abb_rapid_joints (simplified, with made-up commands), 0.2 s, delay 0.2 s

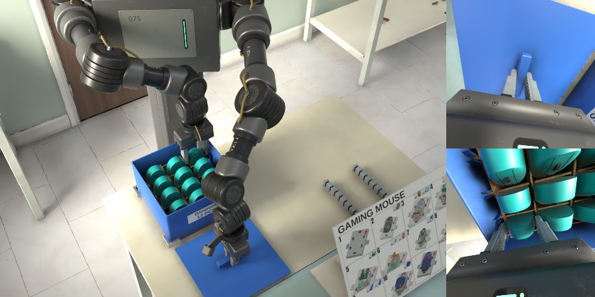R joints 102 -21 -114 102 -60 6 1, 341 97 927, -1 -1 -100, 52 -86 0, 58. L joints 87 7 -127 47 -58 22 -101, 657 205 847, 0 0 -100, -86 -52 0, 17. Torso joints 782. Base. Camera 1386 207 2078, -68 -1 -73, 0 100 -2
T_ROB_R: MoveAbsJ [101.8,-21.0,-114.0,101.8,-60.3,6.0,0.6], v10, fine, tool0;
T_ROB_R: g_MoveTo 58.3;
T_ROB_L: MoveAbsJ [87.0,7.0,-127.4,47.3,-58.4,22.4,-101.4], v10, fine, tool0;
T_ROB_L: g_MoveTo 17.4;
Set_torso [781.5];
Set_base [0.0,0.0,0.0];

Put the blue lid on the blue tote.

T_ROB_R: MoveAbsJ [102.6,-20.8,-113.1,102.3,-60.7,6.6,1.0], v30, fine, tool0;
T_ROB_L: MoveAbsJ [89.1,8.1,-126.4,50.1,-59.7,21.9,-100.7], v80, fine, tool0;
T_ROB_L: g_MoveTo 0.3;
Set_base [0.1,0.0,0.0];
